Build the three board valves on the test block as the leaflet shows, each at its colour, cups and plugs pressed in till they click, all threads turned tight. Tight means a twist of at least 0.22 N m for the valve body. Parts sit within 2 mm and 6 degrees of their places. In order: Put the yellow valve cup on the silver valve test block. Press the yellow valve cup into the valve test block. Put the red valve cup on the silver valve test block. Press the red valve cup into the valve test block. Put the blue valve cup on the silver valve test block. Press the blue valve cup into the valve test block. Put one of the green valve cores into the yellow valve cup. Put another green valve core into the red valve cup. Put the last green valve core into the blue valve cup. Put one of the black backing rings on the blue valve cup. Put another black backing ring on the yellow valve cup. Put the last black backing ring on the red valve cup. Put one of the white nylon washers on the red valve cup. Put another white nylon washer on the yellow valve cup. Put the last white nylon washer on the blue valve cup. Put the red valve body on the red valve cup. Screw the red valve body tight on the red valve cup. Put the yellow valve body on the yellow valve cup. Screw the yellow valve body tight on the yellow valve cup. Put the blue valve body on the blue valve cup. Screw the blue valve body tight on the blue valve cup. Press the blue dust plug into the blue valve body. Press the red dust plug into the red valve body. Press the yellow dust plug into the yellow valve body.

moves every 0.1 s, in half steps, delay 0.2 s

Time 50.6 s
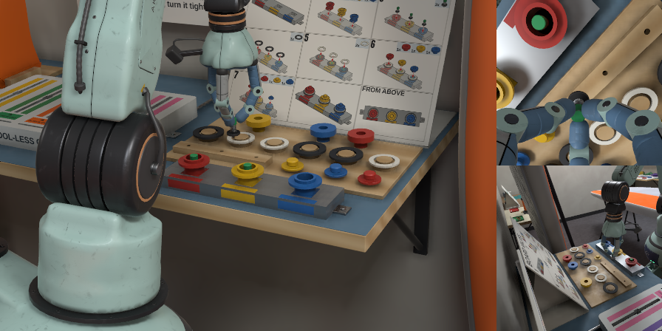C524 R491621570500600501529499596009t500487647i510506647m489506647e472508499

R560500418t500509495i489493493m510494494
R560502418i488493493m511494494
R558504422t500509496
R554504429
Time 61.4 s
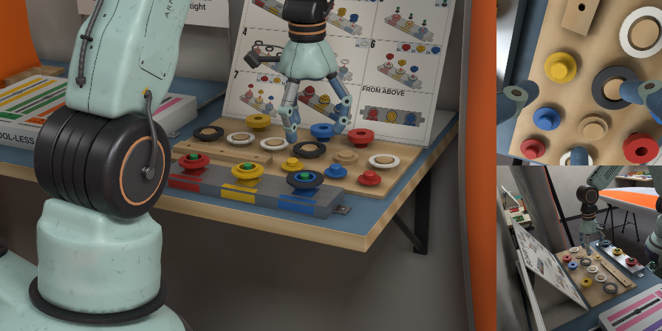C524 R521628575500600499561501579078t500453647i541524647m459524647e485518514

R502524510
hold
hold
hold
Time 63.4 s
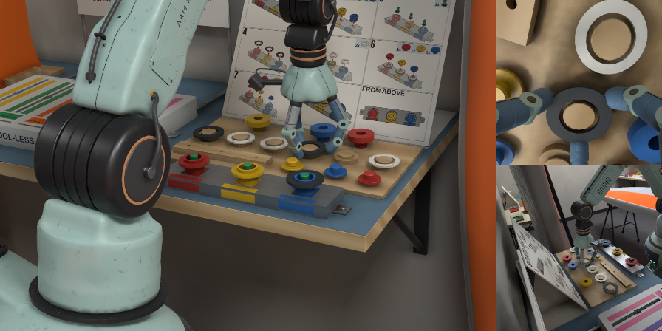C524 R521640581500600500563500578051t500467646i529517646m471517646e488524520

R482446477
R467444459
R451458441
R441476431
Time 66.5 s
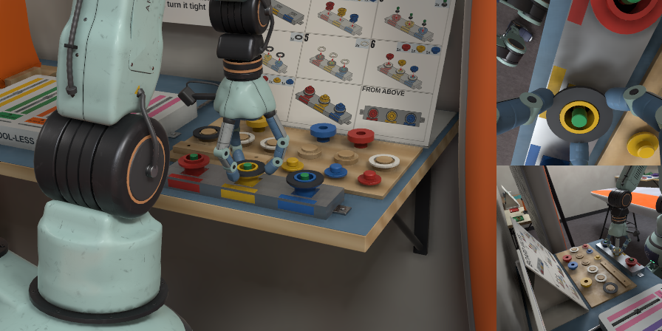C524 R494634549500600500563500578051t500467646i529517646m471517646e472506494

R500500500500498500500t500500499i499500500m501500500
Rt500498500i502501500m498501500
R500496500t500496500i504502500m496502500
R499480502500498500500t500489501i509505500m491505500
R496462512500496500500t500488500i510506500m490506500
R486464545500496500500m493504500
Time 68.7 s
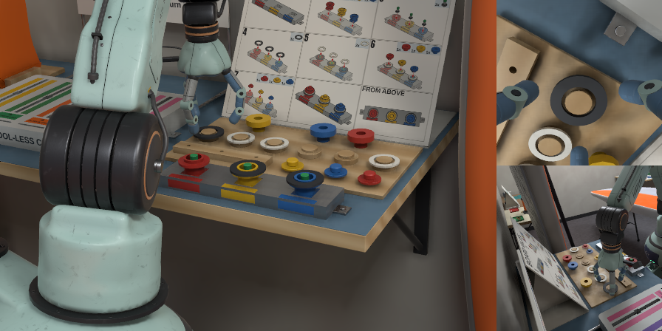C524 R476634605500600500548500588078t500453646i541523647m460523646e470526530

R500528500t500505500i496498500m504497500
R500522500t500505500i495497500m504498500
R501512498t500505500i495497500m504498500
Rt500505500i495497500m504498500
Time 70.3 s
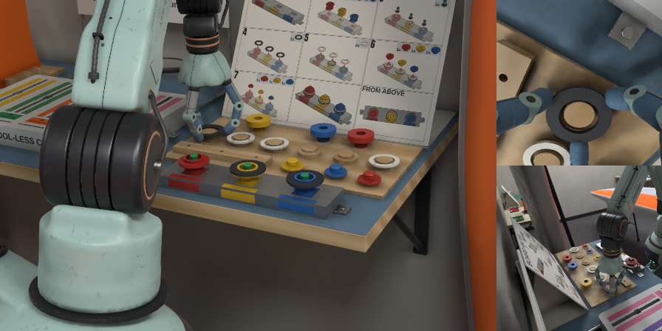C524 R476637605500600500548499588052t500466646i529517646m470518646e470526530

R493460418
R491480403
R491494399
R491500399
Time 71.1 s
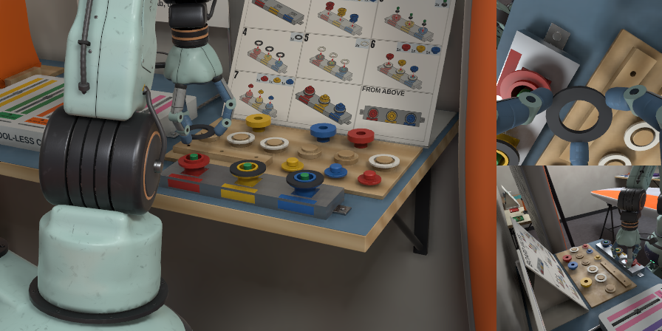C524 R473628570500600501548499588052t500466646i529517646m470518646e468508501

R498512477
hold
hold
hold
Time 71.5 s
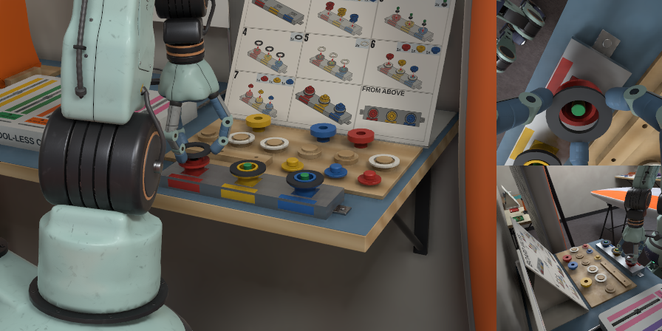C524 R472630561500600501548499588052t500466646i529517646m470518646e467506497

hold
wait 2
R498504499
R498510499
R500510500
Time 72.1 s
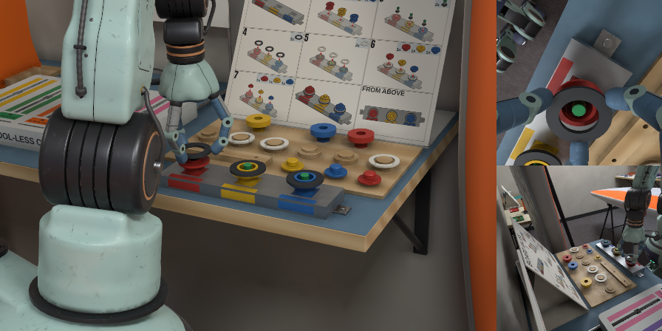C524 R472630561500600500548500588052t500466646i529517646m470518646e468507498

R500508500i489495497m510493497
R500508500
R500508500
R500506500
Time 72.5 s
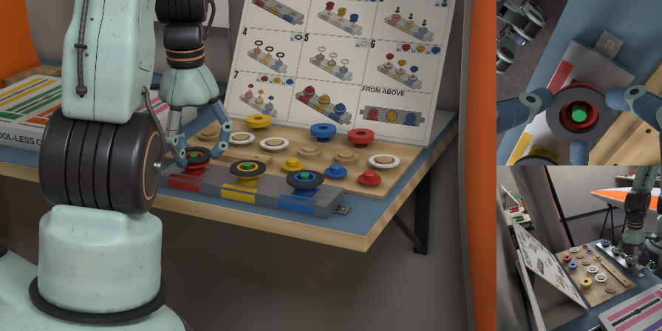C524 R472632561500600500548500588052t500466646i529517646m470517646e468507499

R500506500
hold
R500502500
R500502500
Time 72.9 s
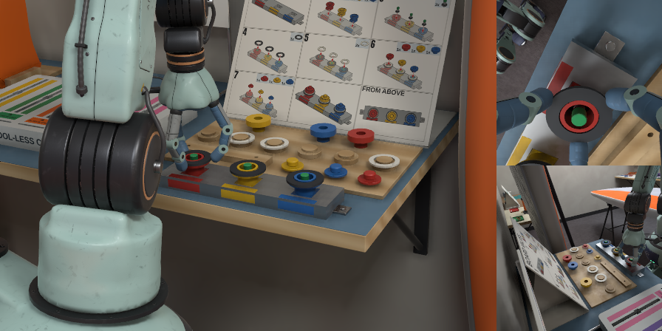C524 R472634561500600500548500588052t500466646i529517646m470517646e468508500

hold
hold
Rt500506499i492495498m508495498
R500500500500498500500t500502499i497498499m503498499
Rt500499500i501501500m499501500
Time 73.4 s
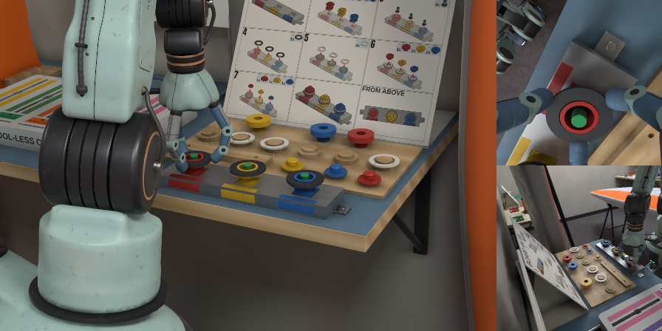C524 R472634561500600500548500588052t500466646i529517646m470517646e468508500

R500498500t500497500i503502500m497502500
R500482500t500495500i504503500m496502500
R504464506t500492500i507504500m493504500
R517464533m495503500
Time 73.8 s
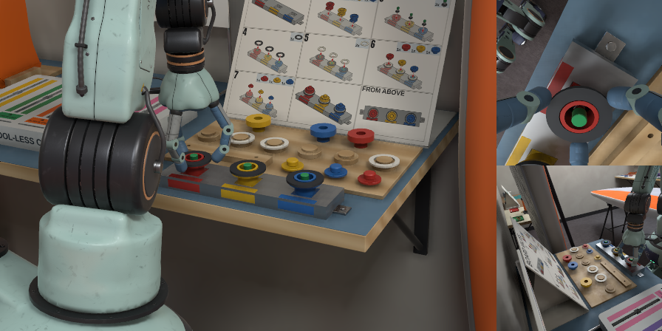C524 R472632561500600500547500588059t500463646i532519646m467519646e468507499

R532476561m497502500
R541490582
R546496586
R548500587500502500500
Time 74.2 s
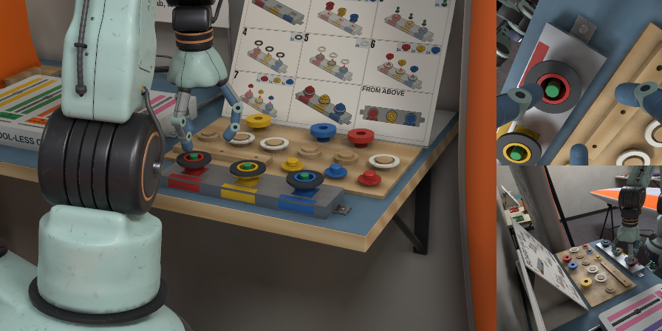C524 R479627575500600500547500588071t500457646i537522646m462521646e469509504

R544504585
R542516580
R538528571
R524534546
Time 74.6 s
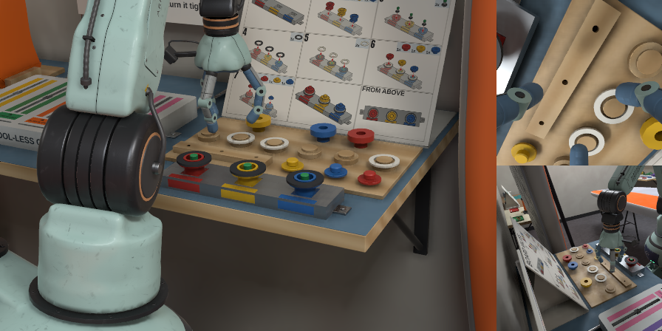C524 R487628591500600499548501588071t500457646i537522646m462521646e473518518

R512536524
R505522507
hold
R498500499
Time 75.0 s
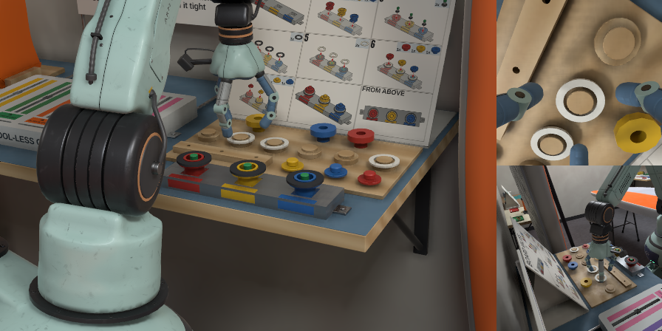C524 R491635597500600500548500588071t500457646i537522646m462522646e476524526

hold
hold
hold
R500512500t500504500i496497500m504498500
R500524500
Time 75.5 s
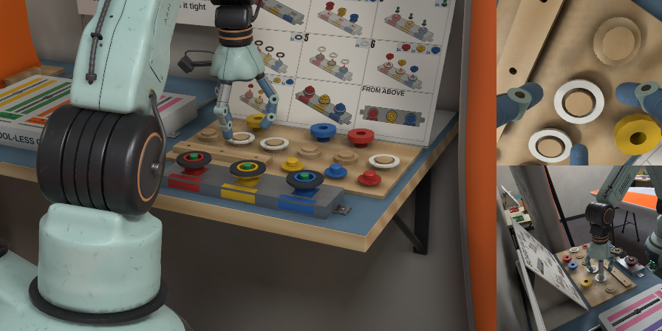C524 R491635597500600500548500588071t500457646i537522646m462522646e476523525

R500526500t500504500m504498500
R502520501t500504500i496498500m504498500
Rt500504500i496498500m504498500
R500504500t500504500i496498500m504498500
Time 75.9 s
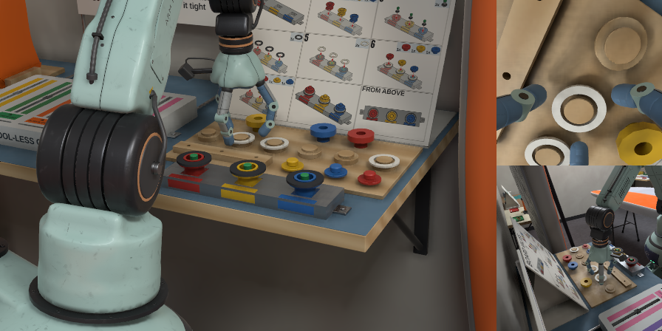C524 R491639597500600500548500588063t500461646i534519646m466520646e476525528

Rt500504500i496498500m504498500
Rt500504500i496498500m504498500
Rt500504500i496498500m504498500
Rt500504500i496498500m504498500
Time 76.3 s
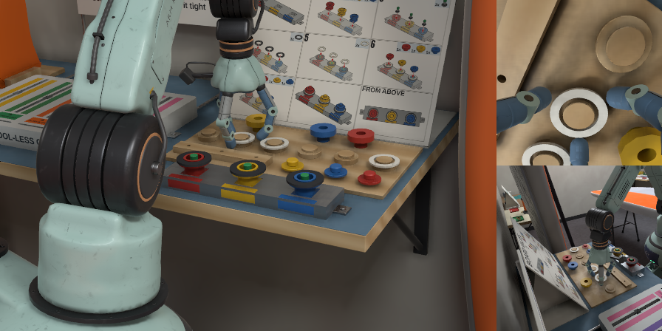C524 R491640597500600500548500588052t500466646i529517646m471517646e476526528

Rt500500501i499500500m500499500
Rt500502500i496497499m504497499
Rt500503499
R500498500t500505499i495497499m505497499
R499482497
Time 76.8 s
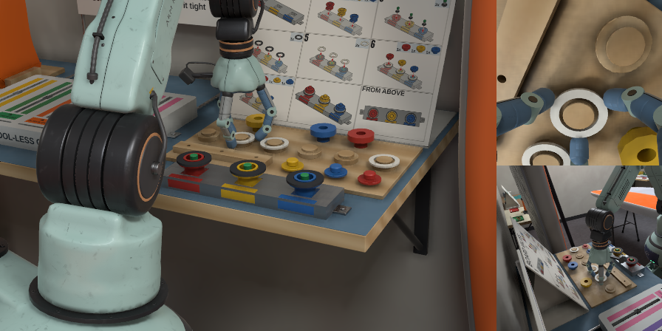C524 R491640597500600500548500588048t500467647i527516647m472516647e476526528

R496462494t500504499
R488448476
R476444454
R467458434
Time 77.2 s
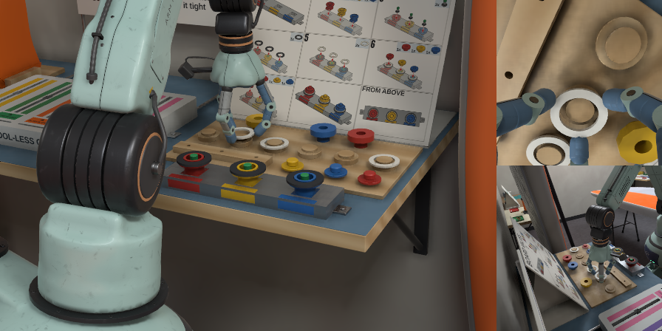C524 R490633595500600500548500588047t500468647i527516647m472516647e475522523

R460478421
R455492416
R454498414
R457504417
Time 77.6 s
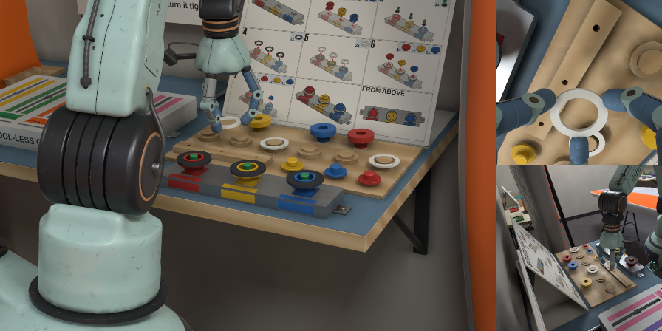C524 R483627581500600501548499588047t500468647i527516647m472516647e471512509

R461508426
R470512444
R481514463
R489510481
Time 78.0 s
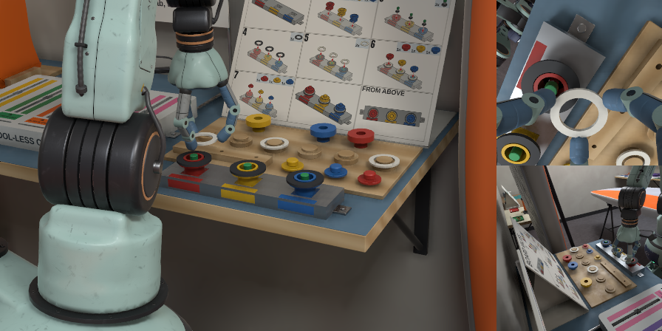C524 R474628565500600501548499588047t500468647i527516647m472516647e468507498

hold
R500500500
hold
hold
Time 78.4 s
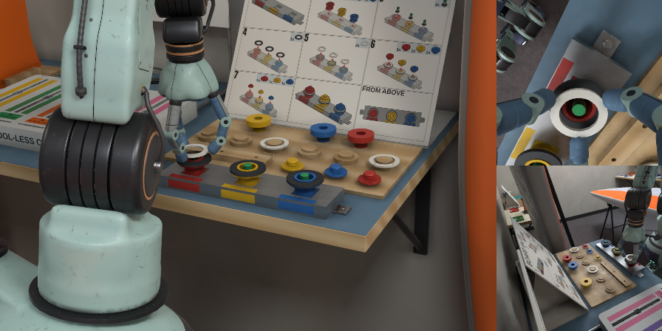C524 R472630561500600500548500588047t500468647i527516647m472516647e467506497

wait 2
R500504500
R500506500m505498499
R500506500
R500506500
hold
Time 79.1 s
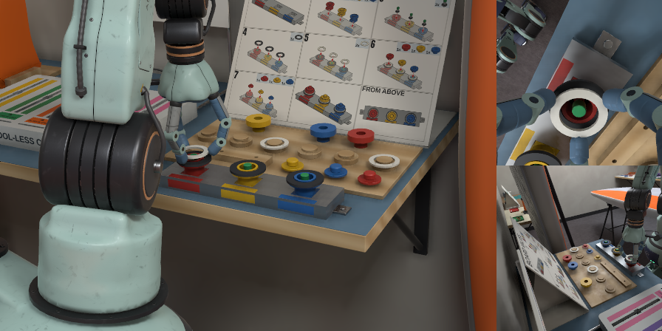C524 R472631561500600500548500588047t500468647i527516647m473516647e468507498

R500502500
hold
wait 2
R500500500500498500500t500502499i498498499m502499499
Rt500499500i499500500m501500500
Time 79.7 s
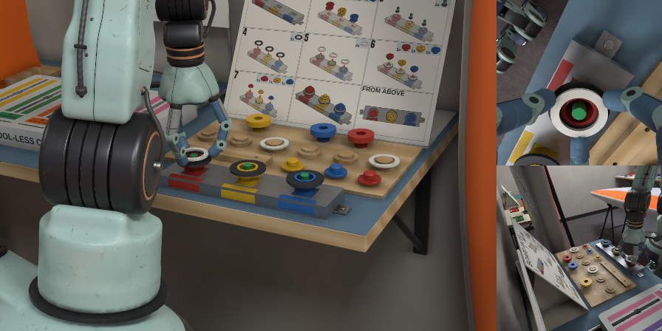C524 R472631561500600500548500588047t500468647i527516647m473516647e468507499

Rt500498500i502501500m498501500
Rt500496500i504502500m496502500
Rt500491500i509505500m491505500
Ri507504500m493504500
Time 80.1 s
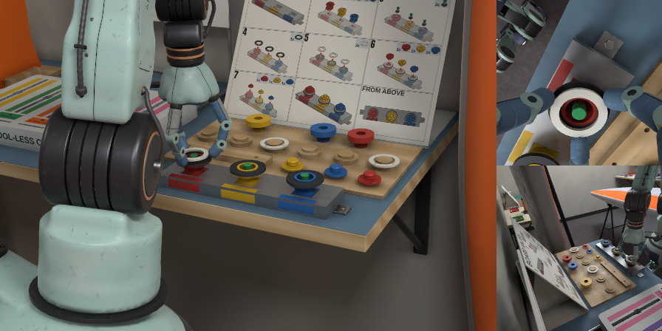C524 R472631561500600500547500588052t500466647i529517647m471517647e468507499

Rt500495500m495502500
Rt500499500
R502498501t500498500i502501500m498501500
R504484505
R514468512
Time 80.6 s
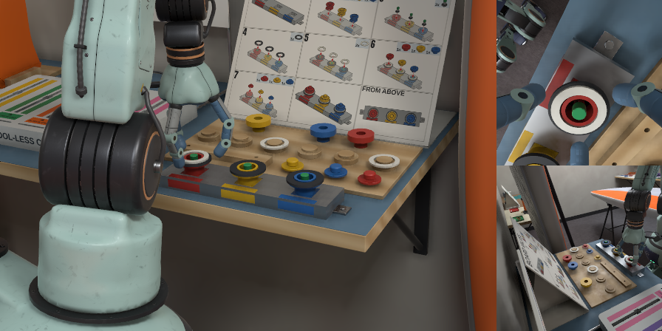C524 R472631561500600500547500588067t500459647i536521647m464521647e468507499

R536470530
R560482549
R574494562
R577498564
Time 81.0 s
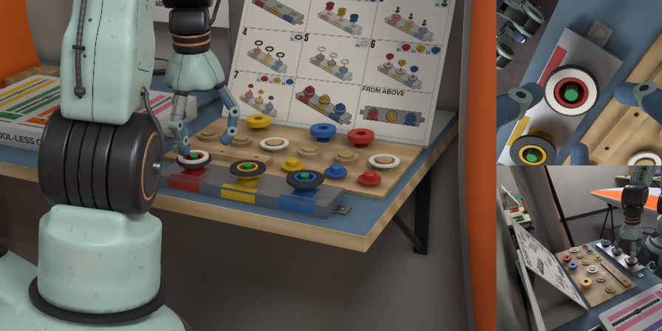C524 R478626566500600500547500588070t500457647i537521647m463522647e469508500

R577502564
R577506564501502498500
R573520560
R563532552
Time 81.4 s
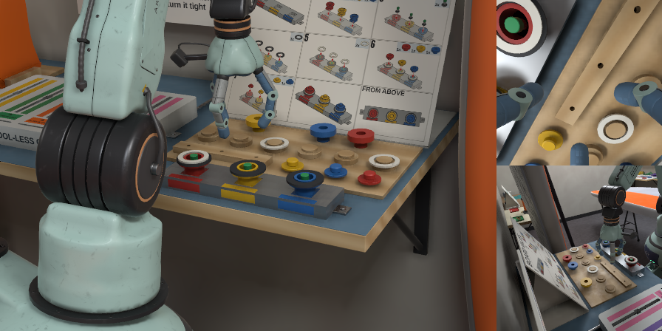C524 R494626579500600499548501588070t500457647i537521647m463522647e475514512

R539540533
R519538516
R504524505
R500508500
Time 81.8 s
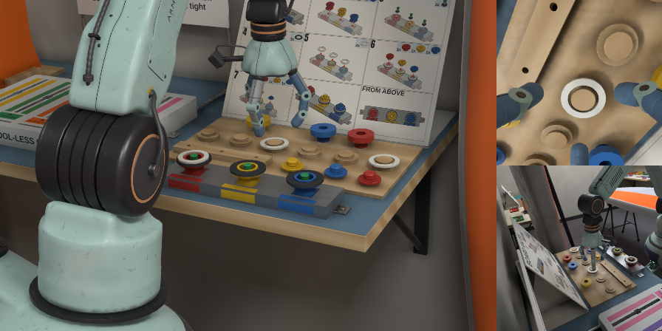C524 R506634589500600499548501588070t500457647i537521647m463522647e481522521

hold
hold
R500512500t500505500i495497500m504497500
R500524500
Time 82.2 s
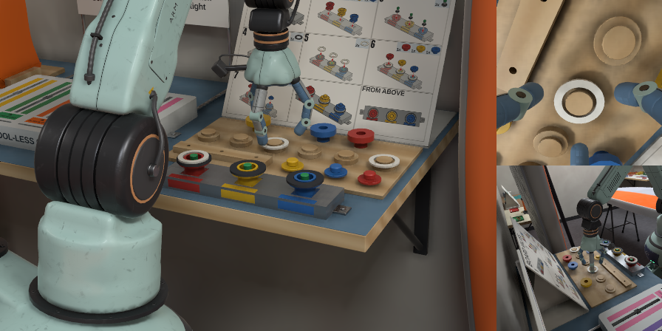C524 R506635589500600500548500588070t500457647i537521647m463522647e481522521

R500526500t500505500m505497500
R500518500t500505500i495497500m505497500
R500510500t500506500i495497500m505497500
Rt500506500i495497500m505497500
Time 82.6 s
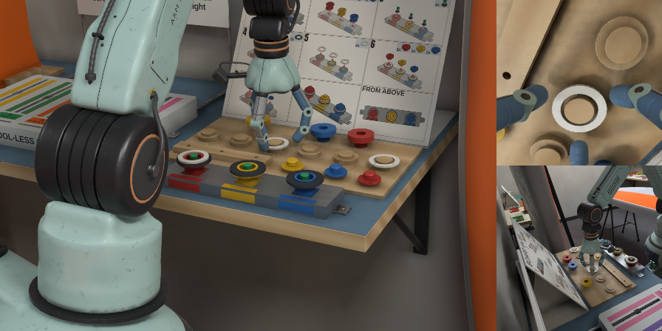C524 R506639589500600500548500588060t500462647i532519647m467519647e482524523

Rt500506500i495497500m505497500
Rt500506500i495497500m505497500
Rt500502499i497498499m503498499
Rt500503499i494497498m505497498
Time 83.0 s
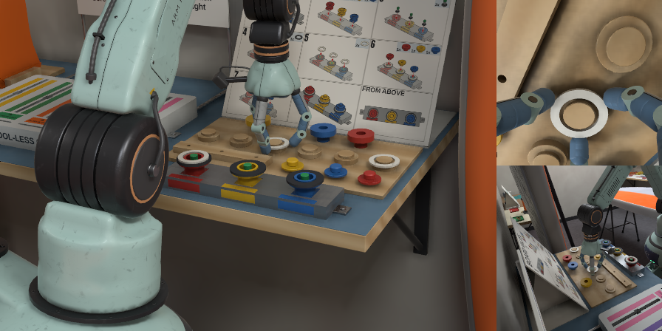C524 R506640589500600500548500588048t500468647i528516647m472516647e482524523

Rt500503498
hold
Ri495498498
R500498500
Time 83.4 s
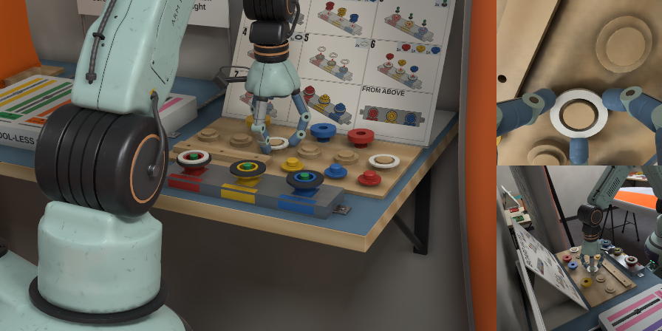C524 R506640589500600500548500588047t500468647i527515647m472516647e482524523

R501482498
R499462493
R491448473
R483444449
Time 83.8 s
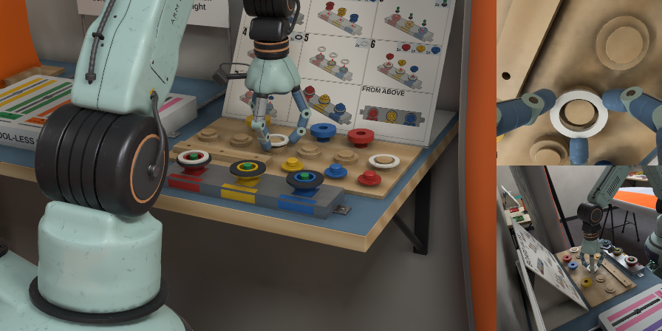C524 R506636589500600500548500588047t500469646i527516647m472516647e481522521

R477458426
R475478413
R471492407
R473500408
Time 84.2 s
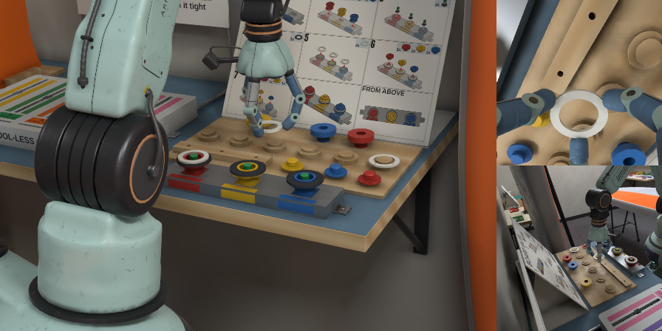C524 R502627574500600501548499588047t500469646i527516647m472516647e476512507

R474504410
R475506417
R481512436
R488516458
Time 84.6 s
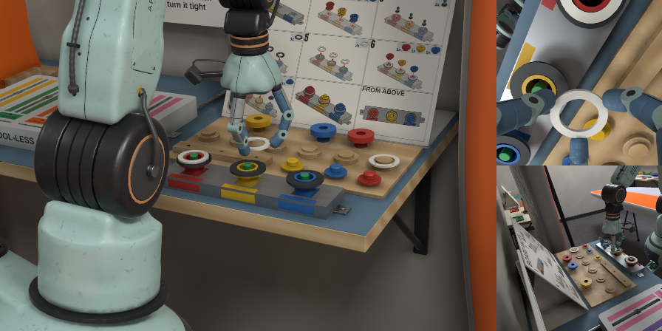C524 R495628553500600501548499588047t500469646i527516647m472516647e471506494

R494510481
R498502495
Ri496497498
hold
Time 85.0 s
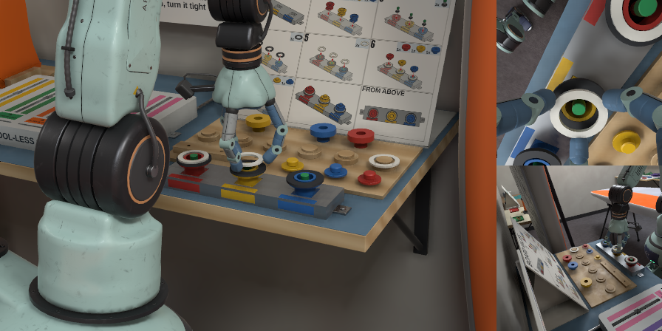C524 R494630549500600500548500588047t500469646i527516647m472516647e470505491

hold
hold
hold
R500504500
R500508500
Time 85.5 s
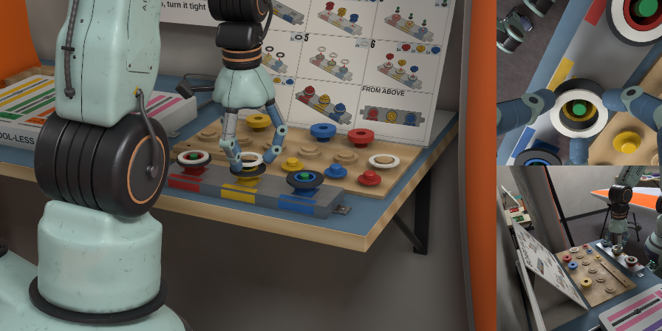C524 R494630549500600500548500588047t500468646i527515646m472516647e470505491

R500508500
R500506500
R500504500
hold
